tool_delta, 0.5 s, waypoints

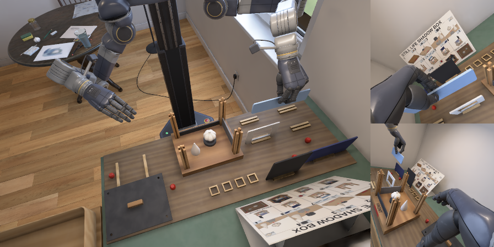R -290 551 482, 41 91 -2, 73 -34 -60, 96, tips 15 -12 123, 21 106 124, 4 106 125, -13 107 122, -28 104 102. L 268 561 488, 0 100 0, -27 0 96, 0, tips 15 -39 125, 24 -54 126, 7 -55 125, -10 -43 56, -22 -41 51. Base. Camera 1708, -10 80 59, 99 12 0

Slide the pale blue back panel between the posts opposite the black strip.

R500500500 L696484503500500500499t502485495i498508497m499506497r500501500l500500500 B500500500
